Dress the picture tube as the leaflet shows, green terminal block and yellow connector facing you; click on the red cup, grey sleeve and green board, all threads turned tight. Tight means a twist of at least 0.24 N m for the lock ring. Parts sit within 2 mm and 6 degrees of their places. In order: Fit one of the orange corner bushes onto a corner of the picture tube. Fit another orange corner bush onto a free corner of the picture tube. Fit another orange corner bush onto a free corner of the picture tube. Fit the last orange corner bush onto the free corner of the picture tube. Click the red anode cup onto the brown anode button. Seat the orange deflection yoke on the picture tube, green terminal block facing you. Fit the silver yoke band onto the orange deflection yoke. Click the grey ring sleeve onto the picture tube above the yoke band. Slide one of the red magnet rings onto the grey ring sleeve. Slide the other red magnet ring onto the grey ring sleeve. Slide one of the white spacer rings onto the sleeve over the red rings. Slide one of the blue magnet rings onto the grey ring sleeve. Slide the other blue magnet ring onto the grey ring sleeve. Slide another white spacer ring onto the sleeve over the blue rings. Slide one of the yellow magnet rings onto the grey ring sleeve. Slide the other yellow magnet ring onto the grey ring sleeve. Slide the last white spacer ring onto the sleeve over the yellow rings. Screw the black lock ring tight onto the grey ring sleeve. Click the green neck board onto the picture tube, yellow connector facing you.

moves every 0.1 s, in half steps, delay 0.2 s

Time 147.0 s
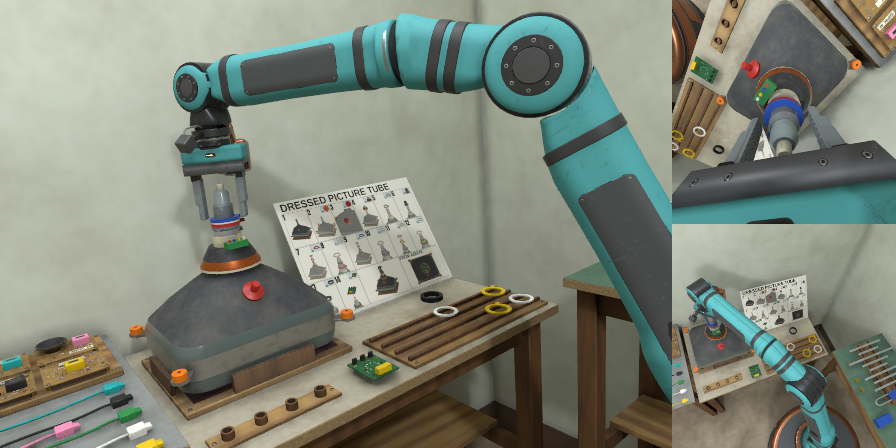C511 R446538481500600502400500508065

R504482498500498500500
R504466498500496500500
R502434499500492500500
R504406498500490500500
R510384501500486500500
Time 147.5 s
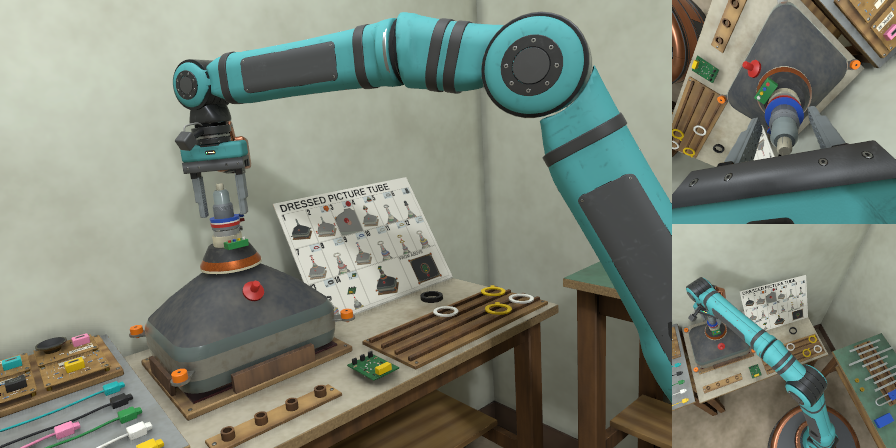C511 R446533481500600502400500506065

R520382503500484500500
R539410509500484500500
R559448511500484500500
R582494517500484500500
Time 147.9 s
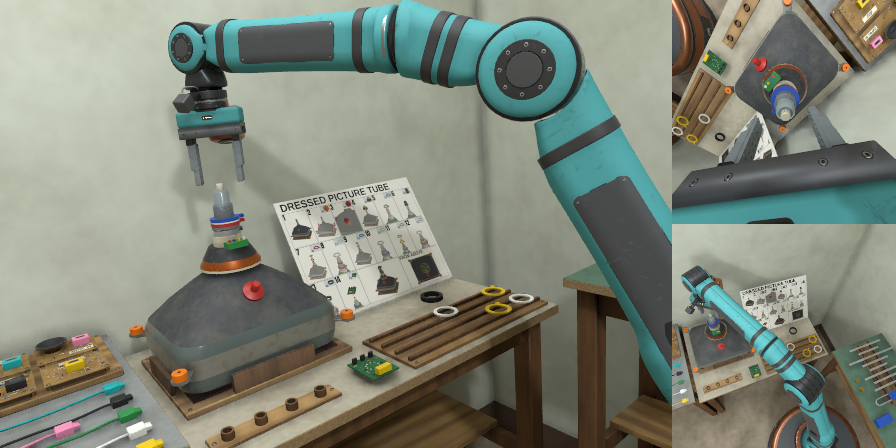C511 R449515481500600502400500497065

R597530520498484501500
R610556522500484500500
R614570525500484500500
R613576523500484500500
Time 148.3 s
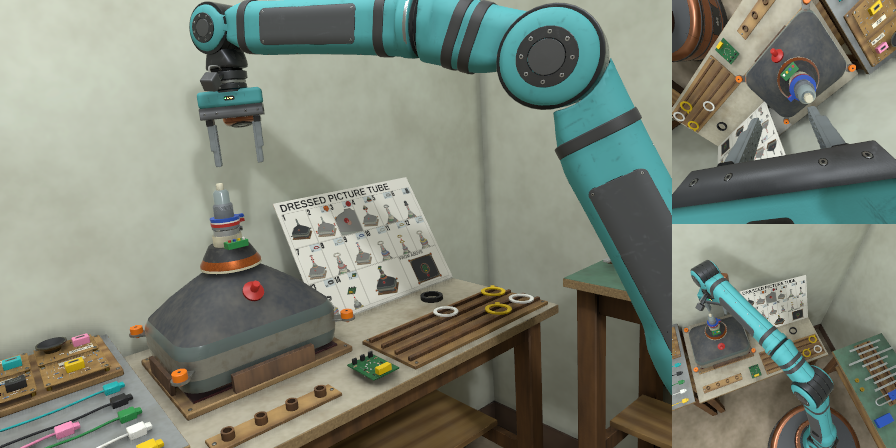C511 R461517484500600501401500489065

R613580523500484500500
R611582524500484500500
R610582522500484500500
R608582523500484500500
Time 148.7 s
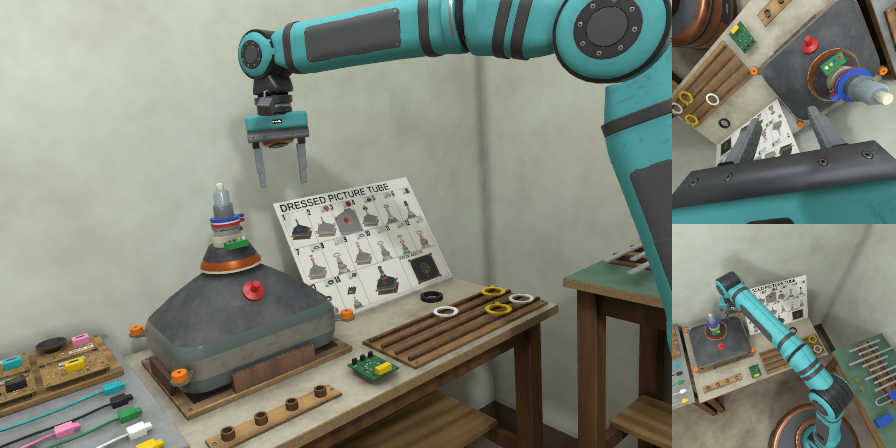C511 R479530488500600501402500480065

R607584521500482500500
R605586522500482500500
R607586521502484499500
R606586524502484499500
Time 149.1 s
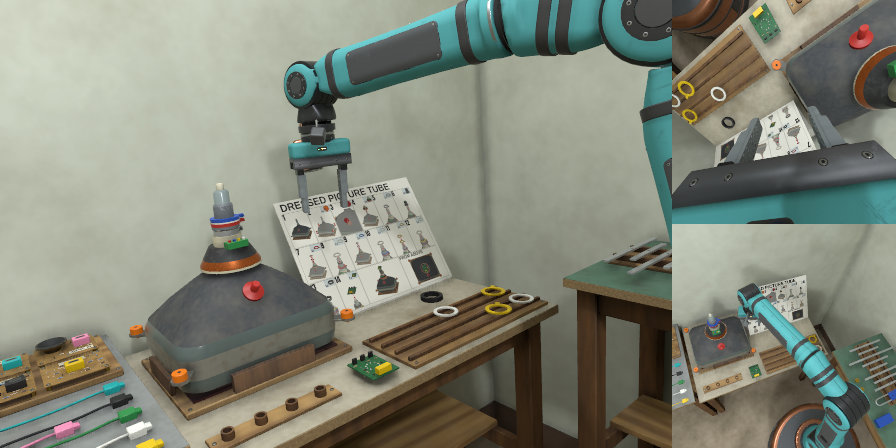C511 R497545493500600500405500470065

R605586522502484499500
R605586522499484498500
R605586522499484498500
R605586522500484500500
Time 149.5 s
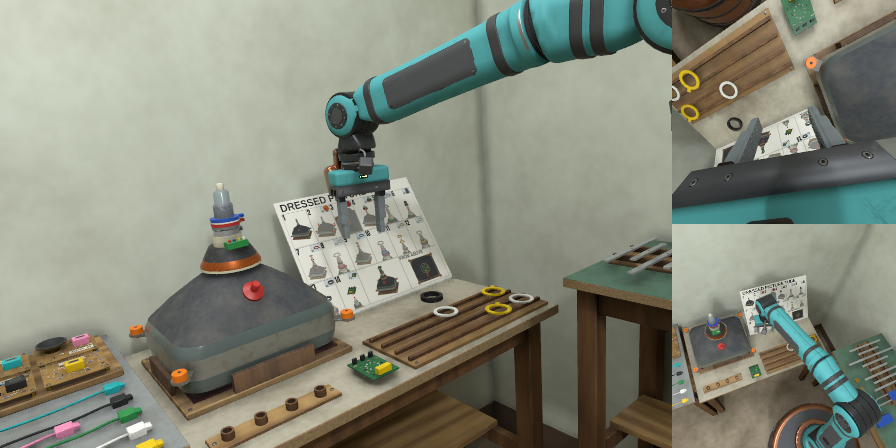C511 R517562497500600501408500460065

R605588522500482500500
R605588522500482500500
R603590521502484499500
R593594520502484499500
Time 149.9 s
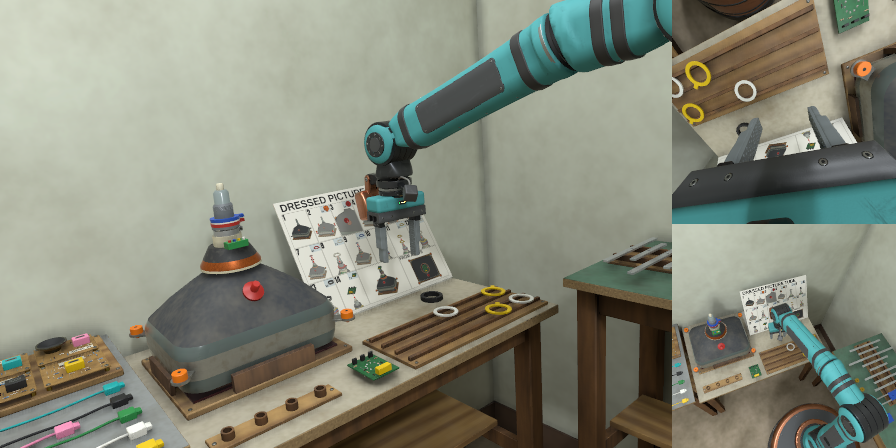C511 R532575501500600500412500452065

R579594516502486499500
R556584511500488500500
R535568506500492500500
R517544502500494500500
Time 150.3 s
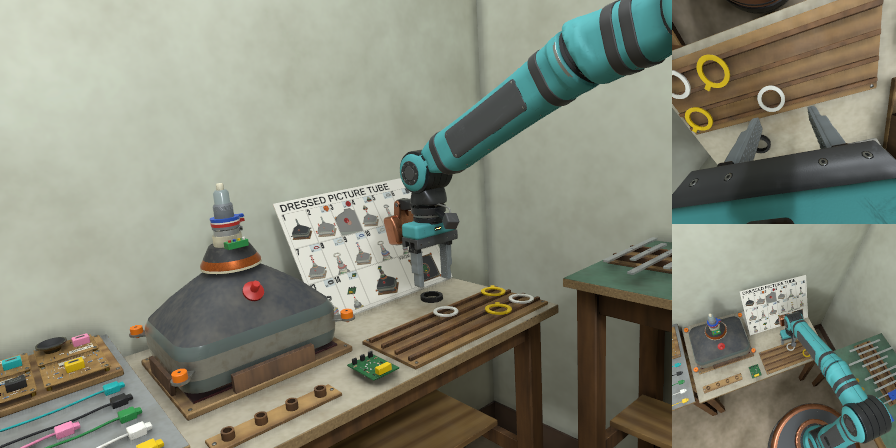C511 R548593505500600500417500444065

R509524500
hold
R502502499
hold
